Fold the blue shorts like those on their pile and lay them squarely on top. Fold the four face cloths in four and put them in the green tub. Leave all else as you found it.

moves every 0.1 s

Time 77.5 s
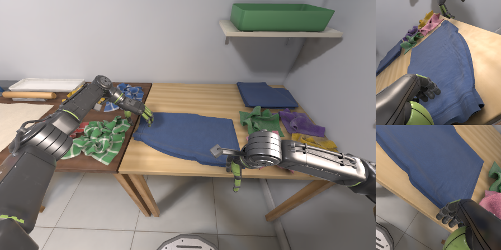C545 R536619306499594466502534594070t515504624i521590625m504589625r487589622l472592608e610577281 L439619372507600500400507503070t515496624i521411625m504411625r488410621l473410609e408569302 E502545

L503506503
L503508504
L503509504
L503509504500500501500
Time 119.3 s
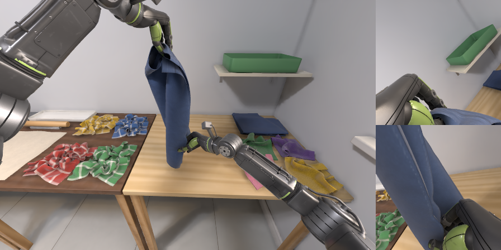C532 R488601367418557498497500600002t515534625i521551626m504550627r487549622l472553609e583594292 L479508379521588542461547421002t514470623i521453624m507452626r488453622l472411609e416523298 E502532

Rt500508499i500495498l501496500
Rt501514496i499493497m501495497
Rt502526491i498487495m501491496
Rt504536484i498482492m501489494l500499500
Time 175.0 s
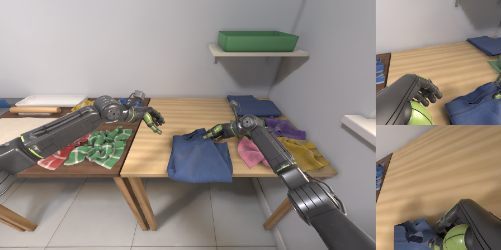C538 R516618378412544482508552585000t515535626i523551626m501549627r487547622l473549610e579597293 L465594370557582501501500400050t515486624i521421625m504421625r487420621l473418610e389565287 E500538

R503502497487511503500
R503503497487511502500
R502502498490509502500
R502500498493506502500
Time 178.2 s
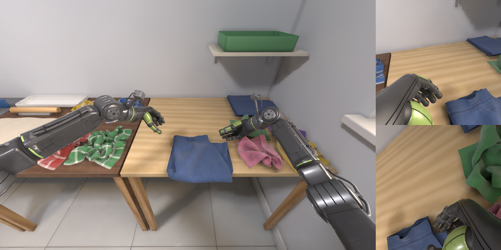C538 R536611380408538489519567571030t515524624i521569625m504569625r487570621l473571609e589591293 L465593370557582501501500400050t515486624i521421625m504421625r487420621l473418610e389565287 E500538

R517493500
R516493499
R510495499
hold
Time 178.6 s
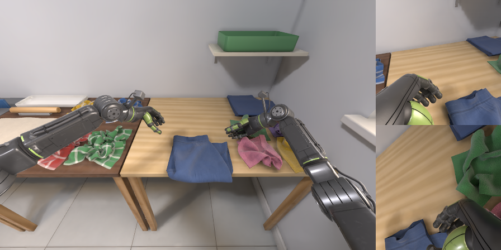C538 R543609380408538489519567571030t515524624i521569625m504569625r487570621l473571609e591589292 L465593370557582501501500400050t515486624i521421625m504421625r487420621l473418610e389565287 E500538

hold
hold
R500496496503499498500t500487500i500513500m500513500r500512500l500513500 L500498495501500501500t500512500i500488500m500488500r500488500l500492499
R500494492506499495500t500476500i500525500m500520500r500519501l499523498 L500498491503500501500t500515500i500485500m500485500r500485500l500489498
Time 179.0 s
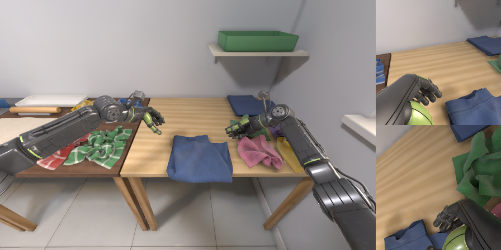C538 R543608379409540489520565573042t515519624i521576625m504575625r487575621l472578610e592589292 L466593369557582502501501400061t515491625i521415626m504415626r487415622l473413609e389565286 E500538

R501491487509498493500t500477500m500518501l500521498 L500498486505500502500l500490498
R500490484510497492500m500515500r500515500 L500499482506500503500
R500490483511498491500 L501499481507500504500l500497499
R499491482512498490500l500501500 L501499481507501504500l500498499
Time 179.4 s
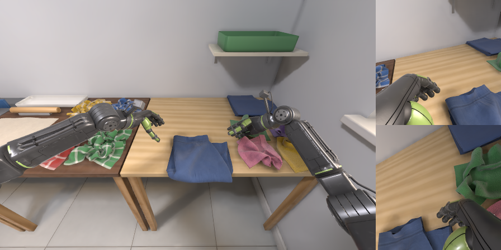C538 R543605373415553494525549583079t515500624i521594625m504594626r487594622l472595607e598591286 L466593362552585510501511401079t515500624i521406625m504406625r487406621l473405607e385566282 E500538

R499491482512497490500 L500499482507501503500
R499492483512497491500 L500499482507501503500
R499493483511497491500 L500499482506501503500
R499493482511497490500 L500499481506500503500
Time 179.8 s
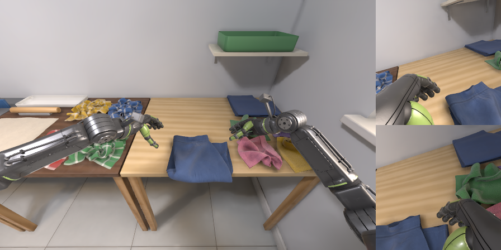C538 R544602367424565502527529592080t515499624i521594625m504594625r487594622l472594607e604592279 L466593355548586518499521402079t515501624i521406625m504406625r487406621l473407608e381567278 E500538

R498494481512497490500 L501499481507500504500
R498495481512497491500 L501500482507501504500
R499496481512497491500 L500499482507501503500
R499497481511497491500e513497484 L500500482507501503500e494500491
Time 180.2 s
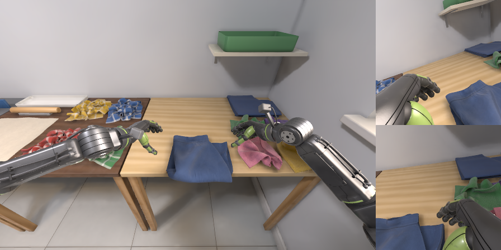C538 R544601359434574512526508596080t515499624i521594625m504594625r487594622l472594607e610593272 L466593348543586527497531405079t515501624i521406625m504406625r487406621l473407608e379568273 E500538

R498498481511499490500e512497484 L500500482507501503500
R497499481511501490500 L501500482508501503500
R496500480511502490500 L501501482508501502500
R495501479511502490500 L502503481509502501500
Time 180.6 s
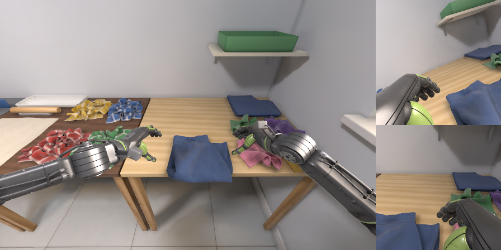C538 R543601352446580526527487595080t515499624i521594625m504594625r487594622l472594607e614592265 L466594341540584537494542410079t515501624i521406625m504406625r487406621l473407608e376570269 E500538

R494501479511503490500 L502504480509502501500
R493502479511503490500 L503505480509501501500
R492502479511503490500 L503506481509501501500
R492503479511503490500 L504507480509502502500
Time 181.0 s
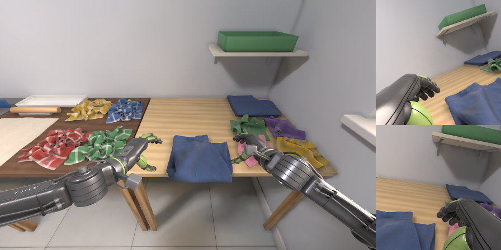C537 R541602343460581543528467590080t515499624i521594625m504595625r487594622l472594607e614597260 L468596333539579547491555417079t515501624i521406625m504406625r487406621l473407608e375574264 E500538

R492504479511503490500 L505508481509502502500
R491505479511504490500 L505509481509501501500
R491505479511504490500 L505511482509501501500
R491505480511503490500e490516488 L506512484510502501500
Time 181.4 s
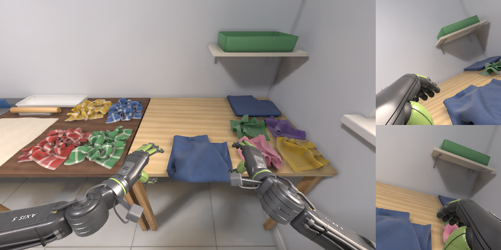C537 R538604335474577558527448581080t515499624i521594625m504595625r487594622l472594607e610604255 L470601326538573557488565425080t515501624i521406625m504406625r487406621l473407608e375580259 E500538

R491506480511503490500e490515487 L506512485510502501500
R491507481512503490500e488517486 L506511485509502501500e502512492
R491507481512503490500e487518484 L506512485509501502500e503512493
R492508482511504490500e487515483 L506513487509501502500
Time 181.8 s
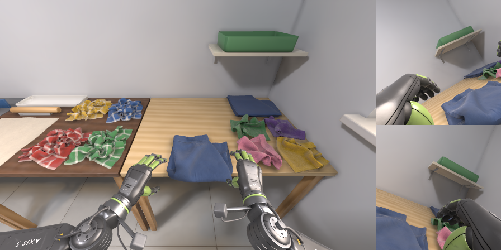C537 R535607327488568572521431569080t515499624i521594625m504595625r487594622l472594607e606611249 L473606319538565566484575436080t515501624i521406625m504406625r487406621l473407608e376586255 E500538

R493509483511503490500e489512482 L506514490510502501500
R493512483512502490500e492510481 L506515492511502500500
R493518483513502491500e494508481 L506519492512502499500
R493523484513502492500 L507522493512503498500
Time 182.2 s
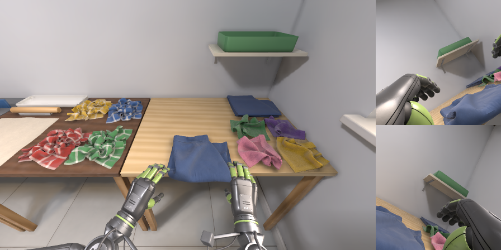C537 R532613320500555584513417554080t515499624i521594625m504595625r487594622l472594607e602616240 L475613316540553575483585450080t515501624i521406625m504406625r487406621l473407608e378593251 E500538

R493527485513501491500 L507526494512504498500
R494529486512501491500 L508527494512503499500
R495526488510500493500 L507523495510503499500
R496518492507500496500 L505516497508502499500
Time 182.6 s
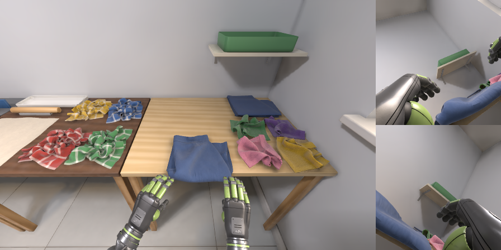C537 R530624314506539592504408539080t515499624i521594625m504595625r487594622l472594607e599618235 L479623314545539580482592465080t515501624i521406625m504406625r487406621l473407608e383601250 E500538

R498509496503500498500 L503509499
R500503499501500499500
hold
hold
hold
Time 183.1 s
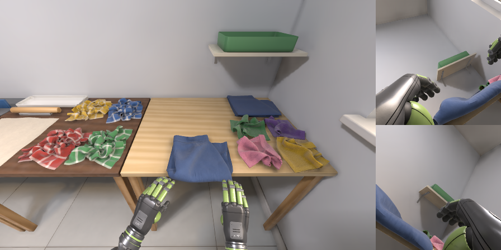C537 R530625313507537593502407537080t515499624i521594625m504595625r487594622l472594607e598619234 L479625314545538581482593467080t515501624i521406625m504406625r487406621l473407608e384603250 E500538

hold
R501499502 L500499502
R501500503 L499500503
R501500502
hold
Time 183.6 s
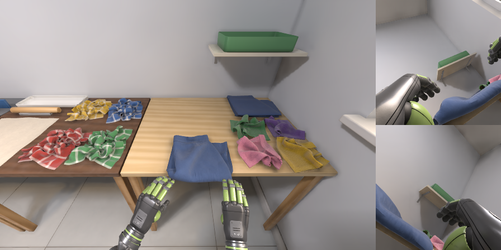C537 R530625314507537593502407537080t515499624i521594625m504595625r487594622l472594607e598619234 L479625315545538581482593467080t515501624i521406625m504406625r487406621l473407608e384602250 E500538

hold
R500500505 L503500504
R501500510 L505500508
R501500515 L507500513
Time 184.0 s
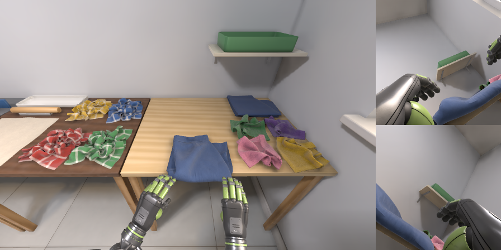C537 R530626317507537593502407537080t515499624i521594625m504595625r487594622l472594607e598619235 L480625317545538581482593467080t515501624i521406625m504406625r487406621l473407608e385603251 E500538

R501501519 L509501517
R501501520 L511501518
R502501520e498500513 L510501518
R502501519e498500514 L510501518
